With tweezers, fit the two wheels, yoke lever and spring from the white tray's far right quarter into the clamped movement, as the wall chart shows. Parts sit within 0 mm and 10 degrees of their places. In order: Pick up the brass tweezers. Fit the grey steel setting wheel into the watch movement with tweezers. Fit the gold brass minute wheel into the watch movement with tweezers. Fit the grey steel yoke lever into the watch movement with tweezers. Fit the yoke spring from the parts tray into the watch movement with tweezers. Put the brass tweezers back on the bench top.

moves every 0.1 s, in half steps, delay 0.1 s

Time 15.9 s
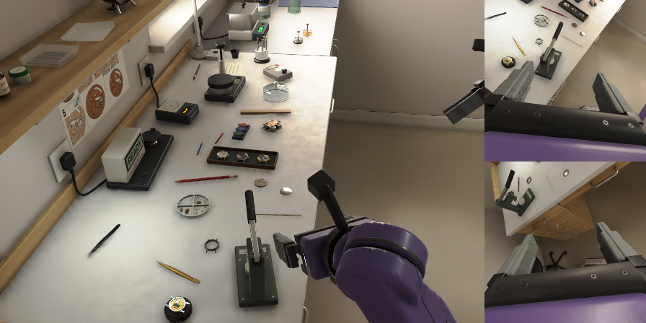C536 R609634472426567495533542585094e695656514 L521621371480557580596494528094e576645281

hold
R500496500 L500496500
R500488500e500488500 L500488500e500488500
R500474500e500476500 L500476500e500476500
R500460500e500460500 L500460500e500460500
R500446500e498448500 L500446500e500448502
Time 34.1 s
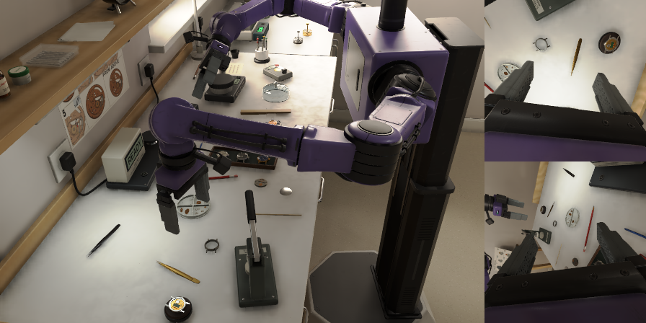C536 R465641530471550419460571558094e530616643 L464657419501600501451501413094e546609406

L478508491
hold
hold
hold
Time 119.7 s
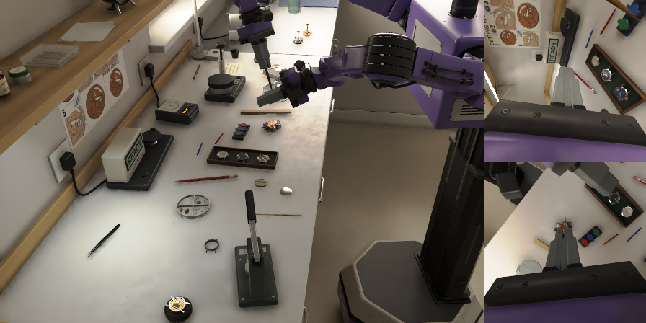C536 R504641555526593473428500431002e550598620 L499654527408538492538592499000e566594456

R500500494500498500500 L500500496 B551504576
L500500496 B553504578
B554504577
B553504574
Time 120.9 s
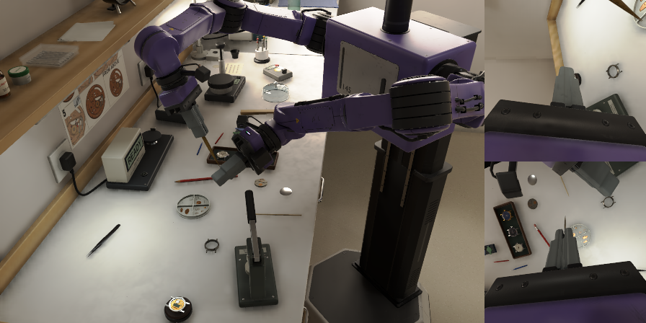C536 R470642473536593489469500405002e483598557 L478655446422538450535592517000e570594418

hold
R500500500500502500500
hold
hold
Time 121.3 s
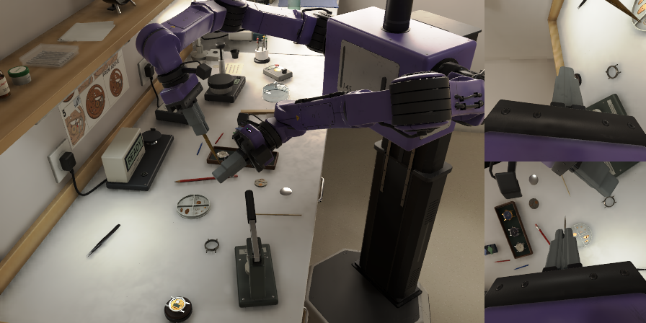C536 R470641474536593488469500405002e483598558 L478654447422538450535592517000e570594418

R500498502500500500500
hold
hold
hold
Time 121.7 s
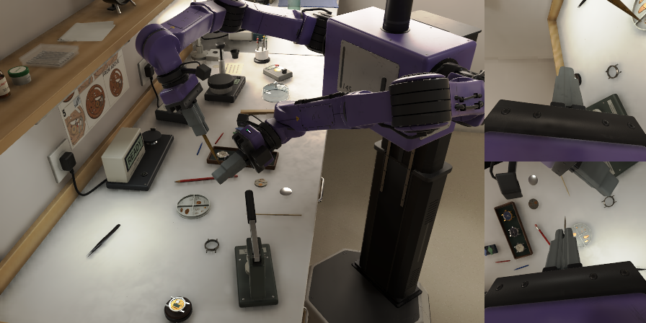C536 R470641475536593488469500405002e483598558 L479654447422538450534592517000e570594418

R490534492 L480518495500498500500
R479568487 L460536490500496500500
R471598481 L441552486
R465608479 L431560485500494500500
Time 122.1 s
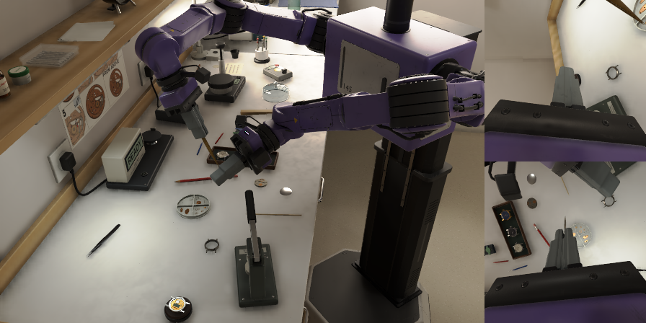C536 R469647473536593488469500405002e483602556 L476657446423538449534592517000e566598420

R465600481 L433562485
R469582487 L441562486500494500500
R470564497 L453558488
R470554503 L468556489
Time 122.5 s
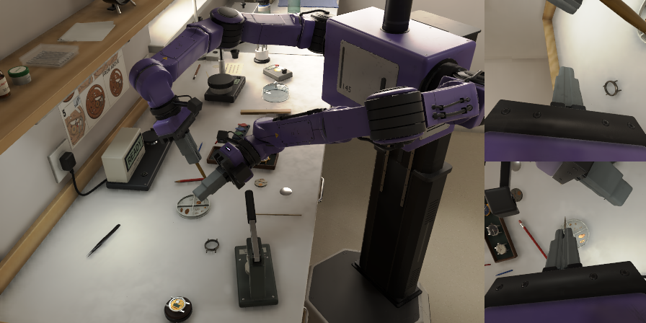C536 R464660471536592489469501405002e482607552 L466665444424538447534592518000e561603423

R468546505 L482556493
R470540505 L494556496
R478528503 L504556496
R488516502 L508552496
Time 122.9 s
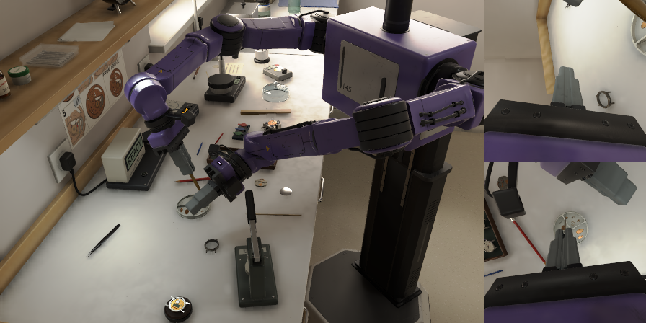C536 R459669471536593488469500405002e483612549 L462675443425538446534592518000e557611425

L508538500
L506522500
hold
hold
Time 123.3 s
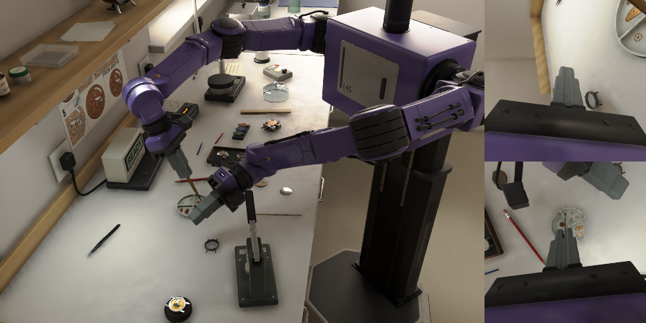C536 R458670472536593488469500405002e483613549 L463681442425538446534592518000e557613426

hold
hold
hold
R502500498500500500509
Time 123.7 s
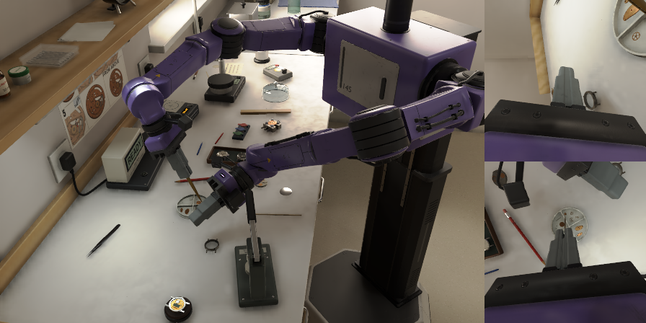C536 R458670471536593488469500405002e483613549 L463681442425538446534592518000e557614426

R502504496
R504508496
R504510498
R504508498
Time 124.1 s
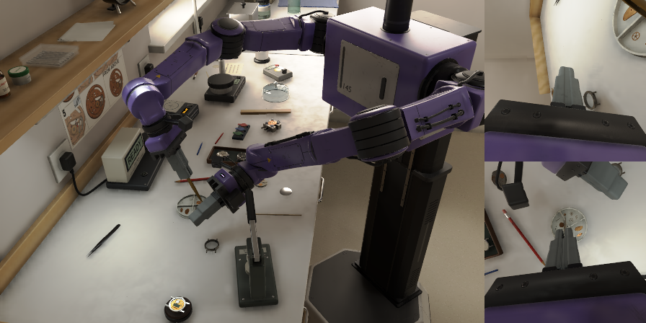C536 R458670471536593488469500405002e483613549 L463681442425538446534592518000e557614426

hold
hold
hold
hold
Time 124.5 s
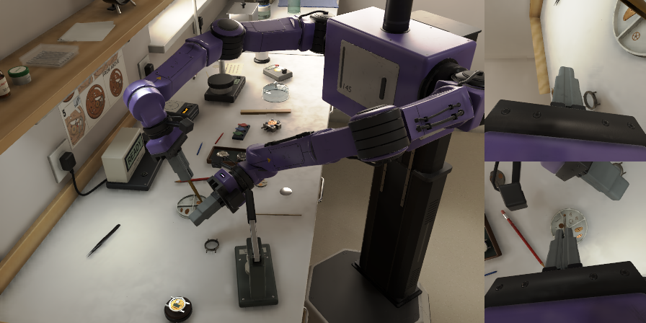C536 R459671471536593488469500405002e483614549 L463681442425538446534592518000e557613426

hold
hold
hold
hold
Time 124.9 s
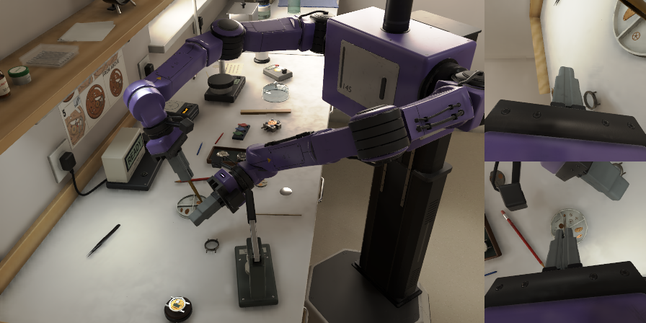C536 R459672471536593488469500405002e483614549 L463681442425538446534592518000e557613426

R502500502500500502500
R502500502498498502500
hold
hold
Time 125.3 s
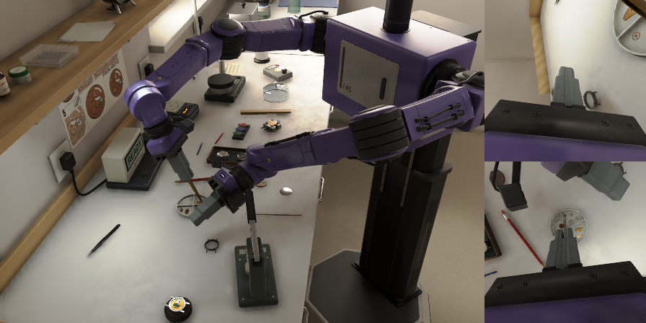C536 R459672471535593488469500405002e483613549 L463681442425538446534592518000e557613426

hold
hold
hold
hold
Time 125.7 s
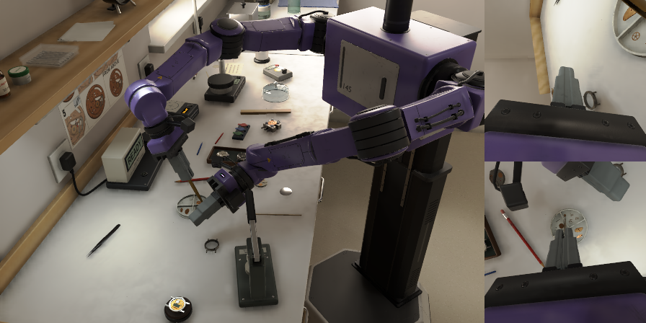C536 R459672471535593488469499405002e482613550 L463681442425538446534592518000e557613426

hold
hold
R500502500
hold
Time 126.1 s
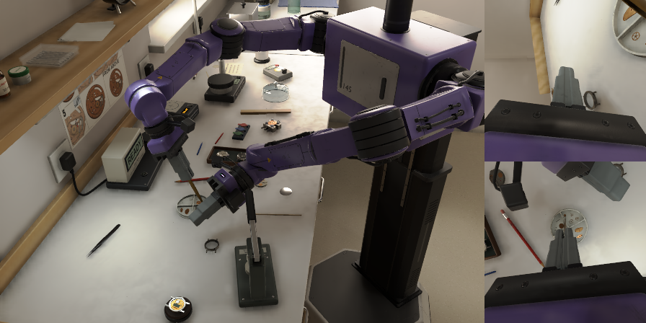C536 R459672471535593488469499405002e482613550 L463681442425538446534592518000e557613426

hold
hold
hold
hold
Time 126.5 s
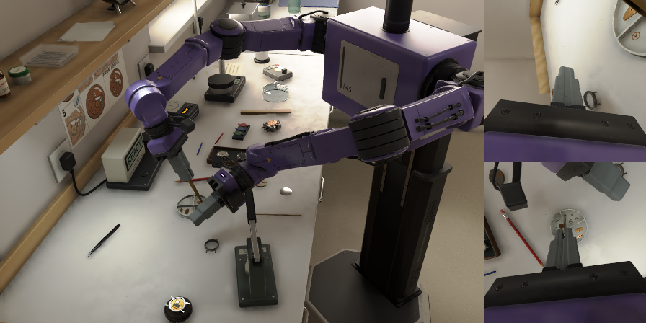C536 R459672471535593488469499405002e482614550 L463681442425538446534592518000e557613426

hold
hold
R500500500500500500490
hold
